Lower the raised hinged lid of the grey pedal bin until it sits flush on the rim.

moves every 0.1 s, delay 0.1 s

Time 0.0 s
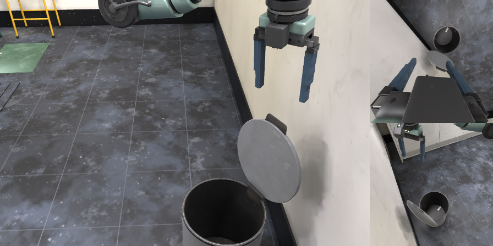C538 R544584379510599501425507566080e472549402

hold
R500502500
R500506500e500506500
R500512500e500513500
R500518500e500518500
R500522500e499520500
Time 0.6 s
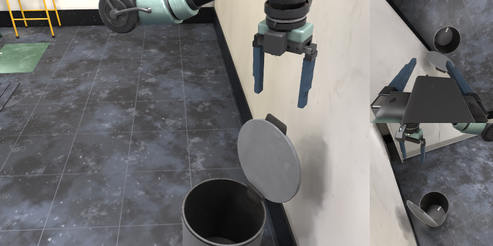C538 R544589379510599501425507566080e471552403

R500526500e499521501
R500523500e499521501
R500520500e500520500
R500519500e500520500
R500520500e500520500
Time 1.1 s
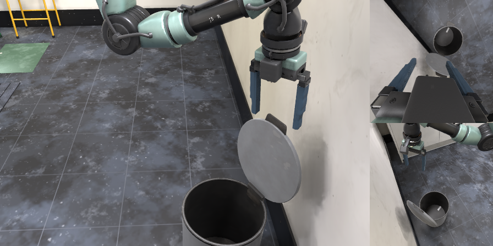C538 R544601379510599501425507566080e471563403

R500519500e500520500
R500519500e500520500
R500520500e500520500
R500520500e500520500
R500520500e500520500
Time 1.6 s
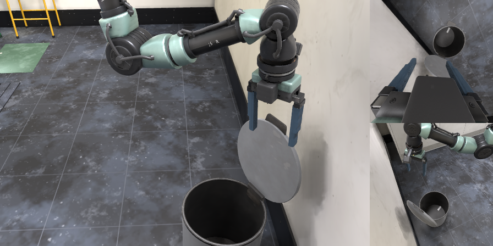C538 R544612379510599501425507566080e471574403

R500520500e500520500
R500520500e500520500
R500520500e500520500
R500517500e500520499
R500512500e502519499
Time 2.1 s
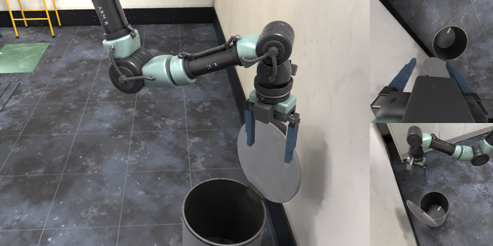C538 R544623379510599501425507566080e471585403

R500506500e502511499
hold
hold
hold
hold
R500501501500499500497
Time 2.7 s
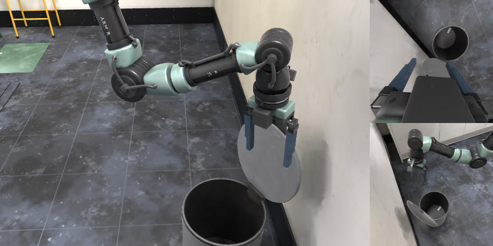C538 R544625379510599501425507566080e472590402

R501500505499496499500
R502498509497492497495
R503497514496488496500
R503497517496486496496
R503497517496485495500
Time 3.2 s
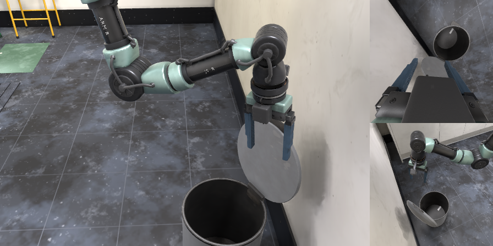C538 R545625383514599499418512556072e470591404

R503498518495484495495
R503498518495484495500
R504497518495485495495
R504498518496485495500
R504498519496484495496
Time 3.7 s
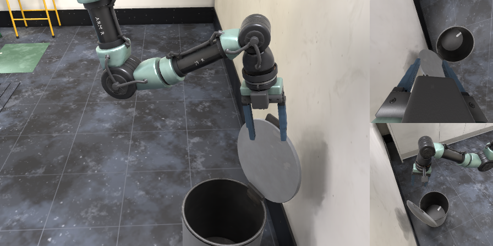C538 R547623393524597495407525529058e464592409

R504498519495484495500
R503499519495485495496
R503500518496485495500
R504500518496485495500
R504500519495485495500
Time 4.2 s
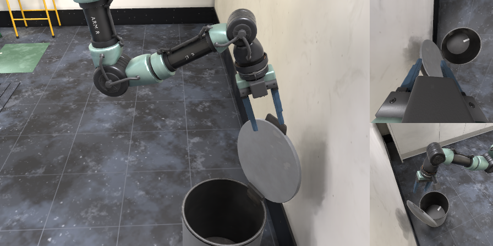C538 R548622403535594496406535498050e458593413

R503501520495484495500
R503502519496484495500
R504503518496485495500
R503503517496486495500
R502503515496488496500
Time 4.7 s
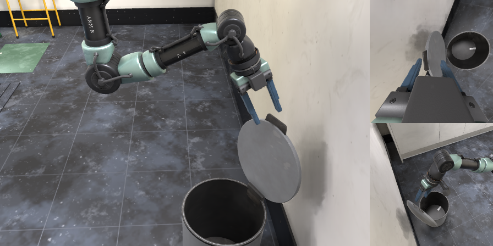C538 R550623414544590500415542468050e452593416

R502503511497492497500
R501502506499495498500
R500501503500497499500
hold
hold
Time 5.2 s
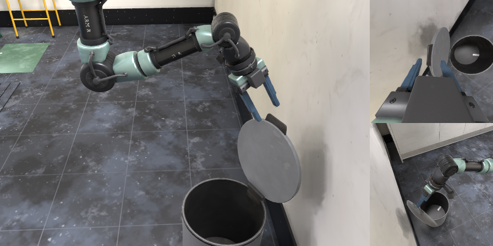C538 R551624419549587503423544454050e449593418

hold
R505510500
R511520500
R513523501
R511521501
R508516500
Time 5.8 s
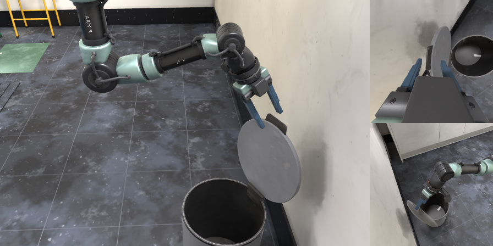C538 R555631419548587503423544454050e451593417

R504511499
R498506496
R490501493501500499500
R482499489501500497500
R475500485502500496500
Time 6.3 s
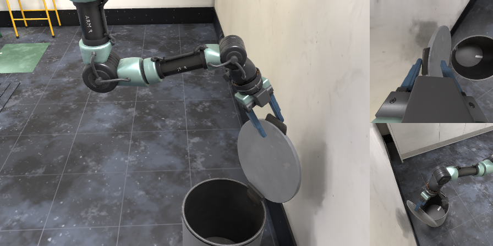C538 R555636418549587503423545454050e450593418

R469502482502500496500
R466505480502500496500e464492514
R464509479503500496500
R463513478503500495500
R463517478503501495500
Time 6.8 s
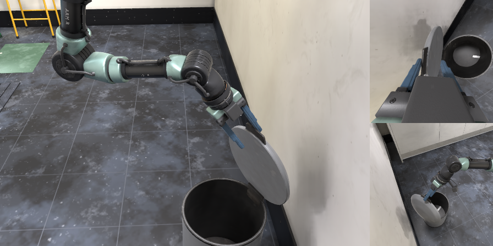C538 R538638408556582508427553456050e431589426

R464521479503500495500
R466525479503500495500
R467528481503500495500e483492498
R469532482503500495500e487494494
R473535484503500495500e493498492
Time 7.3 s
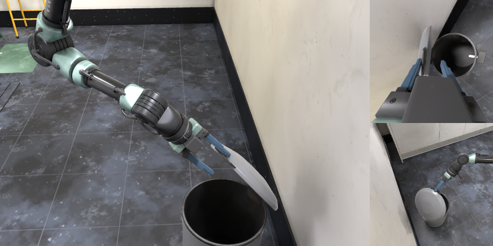C538 R519650396564576512433563460050e418583429

R476537486503500495500
R479537487502500495500
R481536489502500495500
R484535491502500496500
R487534493502500496500
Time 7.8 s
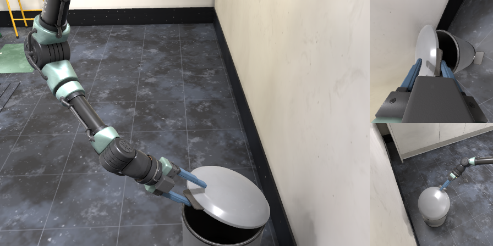C538 R506670388571568516440571464050e419585424

R490532494502500496500
R493528495502500497500
R495523497502500498500
R497518499501500499500
R498513500
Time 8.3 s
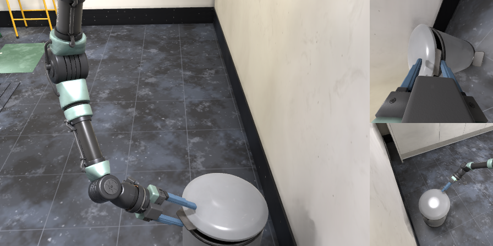C538 R501687385576562519445577468050e431590418

R499509500500500500500
R500506500
R500504500501500500500
R500504500
R500504500500500499500
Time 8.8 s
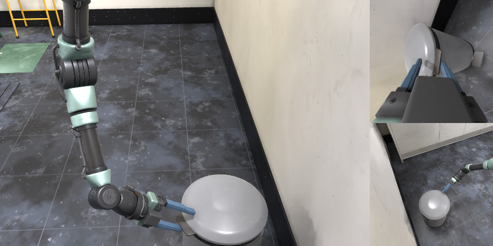C538 R500691385577561519446578468050e436592415

R500504500
R500503500
R501503500
R500504500
R500504500
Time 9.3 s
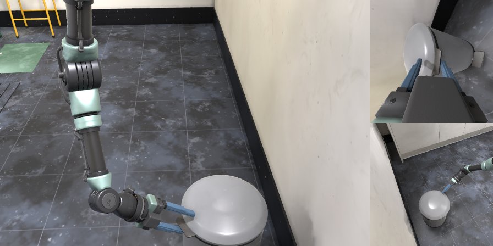C538 R500693385577560519447579468050e439592413

hold
hold
hold
R495497499501500500512
R489492497501500500524
